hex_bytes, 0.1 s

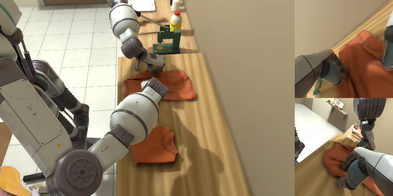R -1 892 658, -1 100 0, -7 0 100, 32, tips 21 31 153, 30 84 155, 6 85 154. L 43 897 858, -1 99 17, -97 3 -23, 0, tips 20 -55 151, 28 -66 154, 6 -61 154. Base. Camera 922, 0 80 60, 100 0 0

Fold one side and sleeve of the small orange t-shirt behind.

800800800800800800CA28008008008007F17FF800800800800800800800800800FEB800800800800800800800800800800800800
